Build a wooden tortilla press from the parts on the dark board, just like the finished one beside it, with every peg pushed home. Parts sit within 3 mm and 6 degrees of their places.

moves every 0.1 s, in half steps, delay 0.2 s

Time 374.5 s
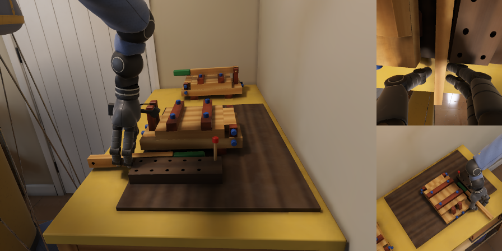C524 R449588403483598501494500400030t500472677i515525678m485526678e440442318

Rt500505500i500498500m500495500
Rt500505500i500500499m500495500
Rt500500499m500495500
Rt500508497i500491498m500494498
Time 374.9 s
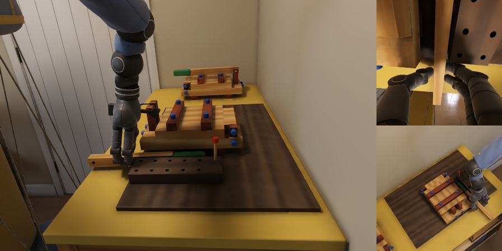C524 R449588403483598501494500400021t500478677i515522678m485521679e440441318

Rt500516494i500485496m500488495
Rt500524490i500481494m500483493
R498496501
R498494501t500523490i500482493m500483493
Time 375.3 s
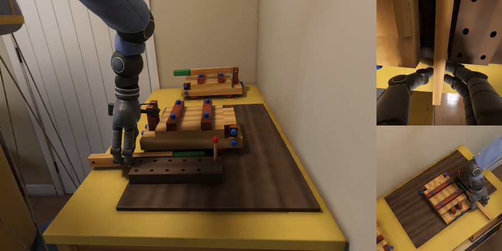C524 R449588403483598501494500400018t500479676i515519678m485519678e440441318

R498488501
R497474503
R499460502
R499444502
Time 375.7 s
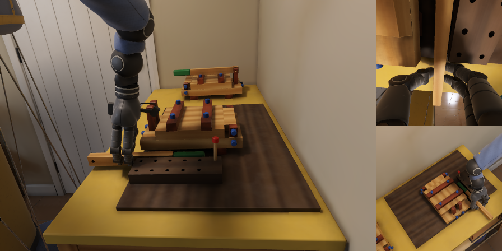C524 R448585403483598501494500400018t500479676i515519678m485519678e440440317

R499434502
R498446501
R498462501
hold
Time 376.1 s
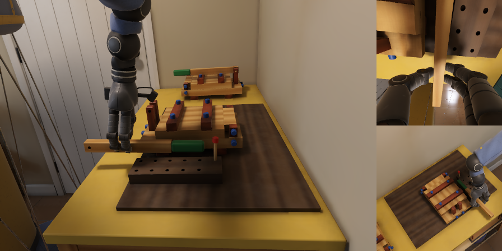C524 R449574403483599501494500400018t500479676i515519678m485519678e438435314

R499492502
hold
hold
hold
